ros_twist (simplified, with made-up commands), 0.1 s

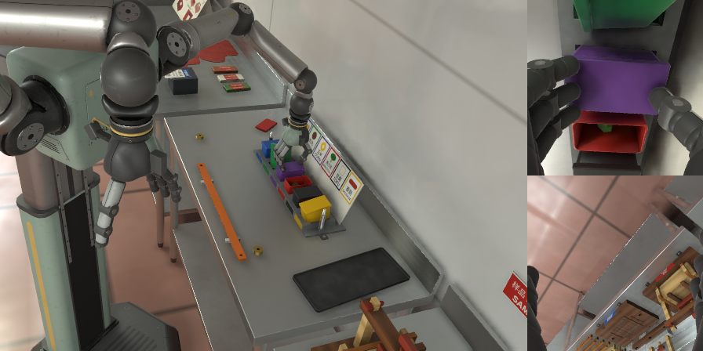R 455 -313 548, 0 0 -100, 0 100 0, 126, tips 0 -75 145, 23 74 147, 0 74 147, -23 74 147. L 326 615 86, 0 0 -100, 64 77 0, 57, tips 0 38 145, 23 -37 147, 0 -37 147, -23 -37 147. Base. Camera 901 -799 1101, -35 73 -58, 86 50 11

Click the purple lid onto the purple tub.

right_twist: {linear: {x: 0.000, y: 0.000, z: 0.000}, angular: {x: 0.00, y: 0.00, z: 0.00}}
right_gripper: {position: 0.126}
right_thumb: {thumb_x: 0.000, thumb_y: 0.000, thumb_z: 0.000}
right_index: {index_x: 0.000, index_y: 0.000, index_z: 0.000}
right_middle: {middle_x: 0.000, middle_y: 0.000, middle_z: 0.000}
right_ring: {ring_x: 0.000, ring_y: 0.000, ring_z: 0.000}
left_twist: {linear: {x: 0.000, y: 0.000, z: 0.000}, angular: {x: 0.00, y: 0.00, z: 0.00}}
left_gripper: {position: 0.060}
left_thumb: {thumb_x: 0.000, thumb_y: 0.000, thumb_z: 0.000}
left_index: {index_x: 0.000, index_y: 0.000, index_z: 0.000}
left_middle: {middle_x: 0.000, middle_y: 0.000, middle_z: 0.000}
left_ring: {ring_x: 0.000, ring_y: 0.000, ring_z: 0.000}
cmd_vel: {linear: {x: 0.000, y: 0.000}, angular: {z: 0.00}}
